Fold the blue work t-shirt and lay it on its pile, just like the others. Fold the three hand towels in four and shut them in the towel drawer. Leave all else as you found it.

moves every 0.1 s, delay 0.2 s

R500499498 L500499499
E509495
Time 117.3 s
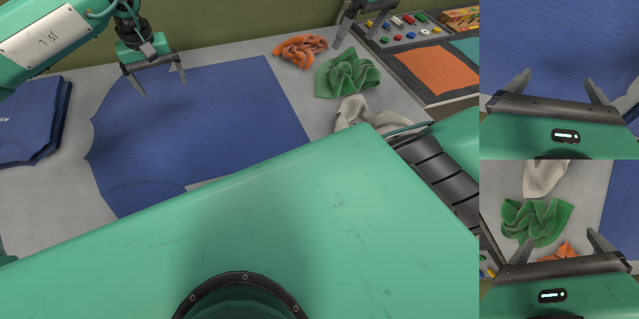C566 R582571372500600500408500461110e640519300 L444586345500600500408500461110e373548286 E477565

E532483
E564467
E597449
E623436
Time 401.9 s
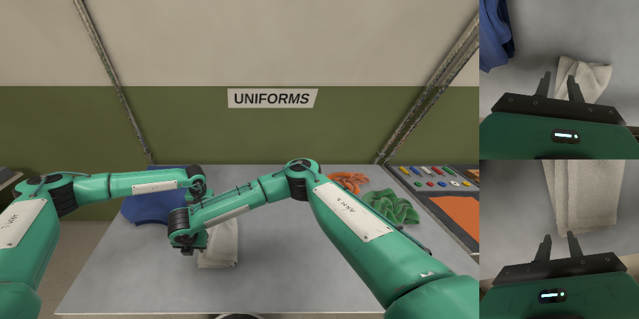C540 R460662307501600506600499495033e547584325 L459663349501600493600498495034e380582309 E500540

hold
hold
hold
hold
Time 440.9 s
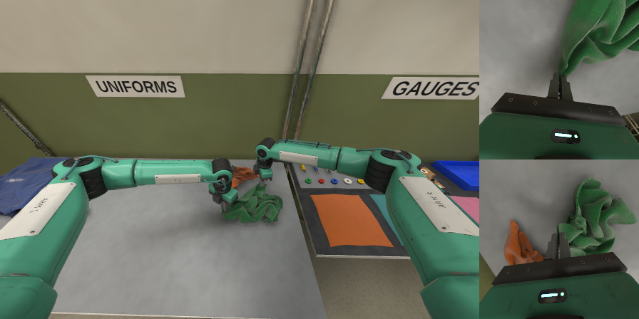C540 R527650375500600499516500401004e600573320 L483650344499600499582500442003e395577318 E500540

R506470486500499500500 L494471494500511500500
R505471486e511484496 L495472494500511500500
R505472486 L495472494500511500500
R504473486 L494473493501511500500
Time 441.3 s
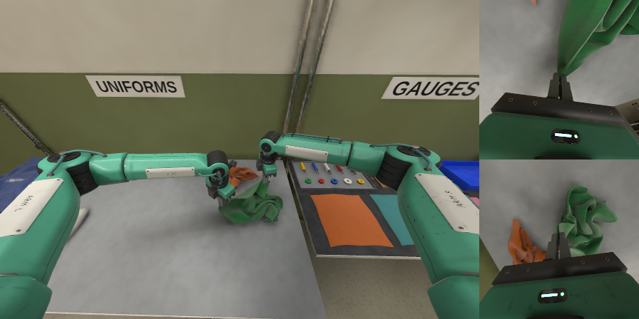C540 R529638370499600500517500401004e606567318 L481638342500600500572500430003e391571318 E500540

R503473484 L494474492500511500500
R503474483500500499500 L494474492500511500500
R502475483500501499500 L494475492500510500500e493484497
R502475482500502500500 L494476492500510500500
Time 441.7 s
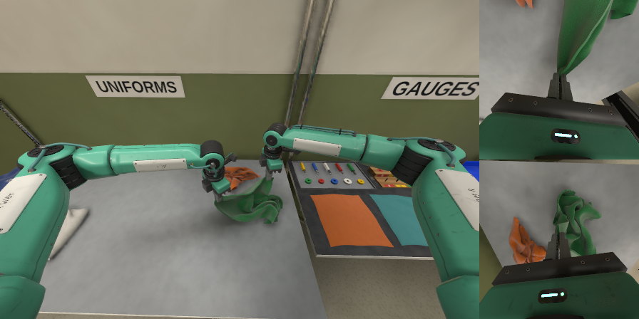C540 R531627364500600500517500401004e610561316 L479627339500600500559500419003e388565316 E500540

R501475480e506487496 L495476491500509500500
R502475479499502500500e507485495 L495475490500509500500
R501476478499502500500 L494476489500509500500
R501477477500502500500 L494477489500509500500
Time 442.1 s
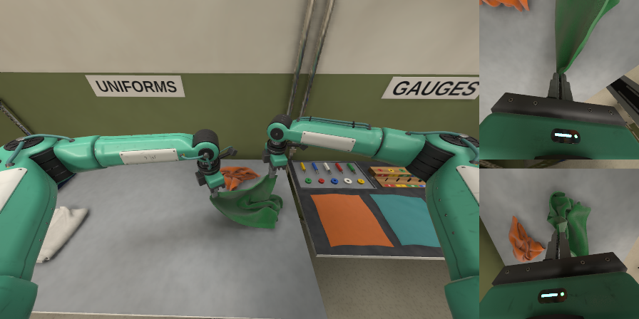C540 R532616356500600500515500401004e614555313 L476616336501600501547501412003e385558315 E500540

R501477477500502500500 L494478488500509500500
R501478476500502500500 L494478488500509501500
R500478476500502500500 L495479487499509501500
R500479476499502500500 L496479487499509500500
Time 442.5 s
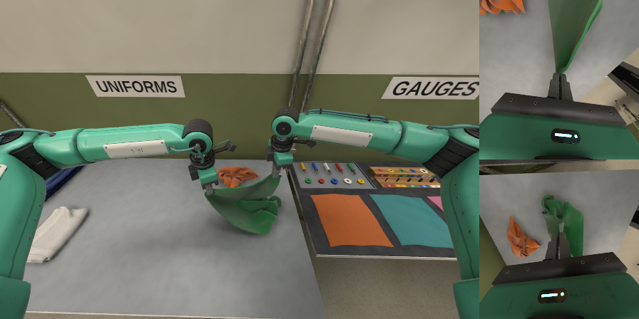C540 R532606347500600500511500401004e618551310 L473607331501600501535501406003e382554313 E500540

R500479476499502500500 L496480486500508500500
R500479475500502500500 L496480486500507500500
R500480475500502500500e504488495 L496480485500506500500
R500481475500502500500e503487495 L496481484500506500500
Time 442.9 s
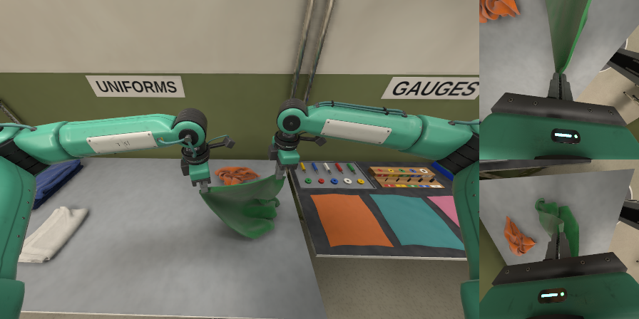C540 R532598337500600500508500400004e621547308 L472598326500600501523501403003e380550311 E500540

R499481474499502500500 L496481484500506500500
R499481474 L496482483500505500500
R499482474500502500500 L497482483500505500500
R498482474500502500500 L497483482500505500500
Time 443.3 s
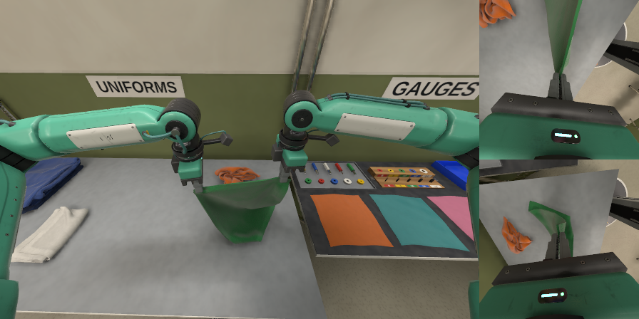C540 R532590326500600500505500400004e622542306 L470590320501600501514501401003e378546309 E500540

R498482473500502500500 L497483481499505501500
R498483472500502500500 L497483480499505501500
R499484472499502500500e500486495 L498483480500505500500
R499484472499502500500 L498484479500505500500
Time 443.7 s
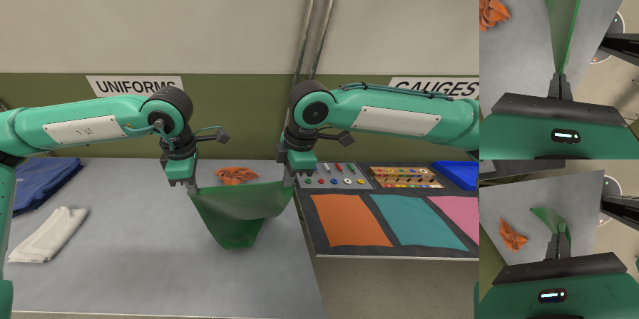C540 R532582315500600501502501400004e623537304 L469583312500600501507500400003e377542307 E500540

R498485473 L498486480500505500500e498490496
R498491483500501500500 L498491487
R499496494
R500499499
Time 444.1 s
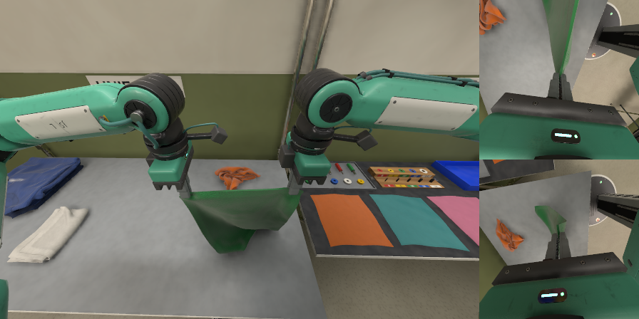C540 R531576304500600500500500400004e623532302 L468577304500600501500501400003e376538306 E500540

L500500500500501500500
hold
hold
hold
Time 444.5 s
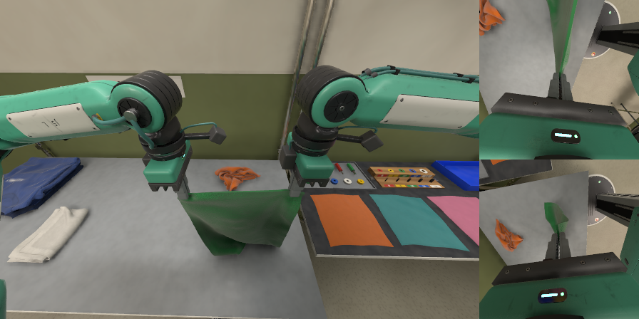C540 R531576304500600500499500400004e623532302 L467577304500600501499501400003e376538306 E500540

hold
hold
hold
R500496499e500498501 L500496499e501497501
